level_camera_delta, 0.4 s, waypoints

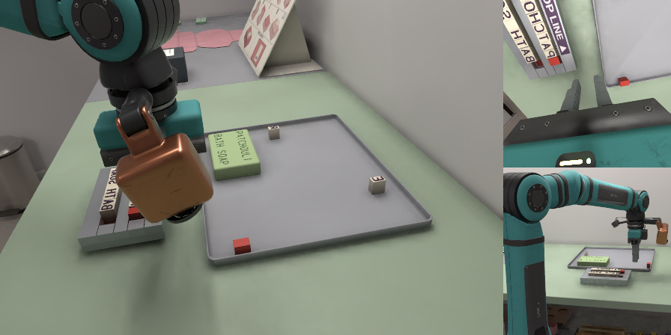R -124 275 379, 0 100 1, 99 0 17, 26. Camera 349, -4 52 85, 100 8 0

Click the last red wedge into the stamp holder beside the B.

R582518469500500500500
